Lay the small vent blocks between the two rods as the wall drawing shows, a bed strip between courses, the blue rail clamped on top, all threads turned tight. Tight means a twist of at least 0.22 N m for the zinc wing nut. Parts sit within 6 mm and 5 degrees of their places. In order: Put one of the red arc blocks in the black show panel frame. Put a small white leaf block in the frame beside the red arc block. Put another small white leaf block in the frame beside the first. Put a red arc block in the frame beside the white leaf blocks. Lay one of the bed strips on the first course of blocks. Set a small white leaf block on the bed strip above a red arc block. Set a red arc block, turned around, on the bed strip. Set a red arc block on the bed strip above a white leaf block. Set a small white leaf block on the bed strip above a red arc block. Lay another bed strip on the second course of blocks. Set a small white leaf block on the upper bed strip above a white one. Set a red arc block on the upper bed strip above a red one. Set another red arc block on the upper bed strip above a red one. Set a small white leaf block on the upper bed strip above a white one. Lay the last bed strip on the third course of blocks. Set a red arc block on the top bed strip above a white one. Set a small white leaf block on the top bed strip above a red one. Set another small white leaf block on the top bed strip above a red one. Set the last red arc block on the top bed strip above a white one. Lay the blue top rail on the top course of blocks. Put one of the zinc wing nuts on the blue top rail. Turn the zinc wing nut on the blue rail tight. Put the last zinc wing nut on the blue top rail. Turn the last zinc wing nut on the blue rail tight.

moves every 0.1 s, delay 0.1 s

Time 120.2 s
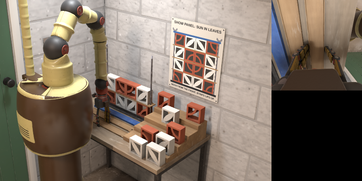C524 R452804802500600499431499427066e445631790

hold
hold
hold
hold
hold
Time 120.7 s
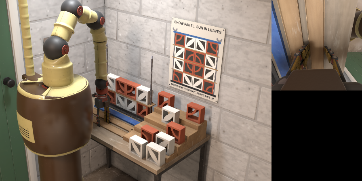C524 R452804802500600499431499427058e445631791

hold
hold
hold
hold
R500492499
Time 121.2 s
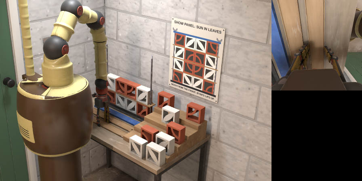C524 R452804802500600499431499427057e445631791

R500484499
R500474502
R501465505
R504455509
R506449512500501500500
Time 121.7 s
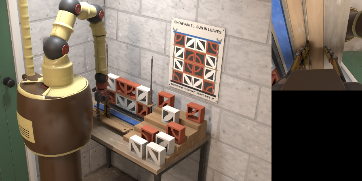C524 R452790804500600500431500427057e444617790

R509447513
R511446513
R513446514
R514446515
R514447515
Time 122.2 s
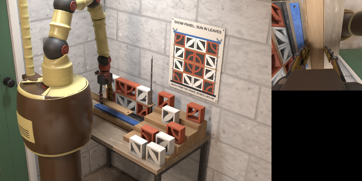C524 R458762812501600500431500428057e441594782

R514447514
R514447514
R515447514
R515447515
R515446516
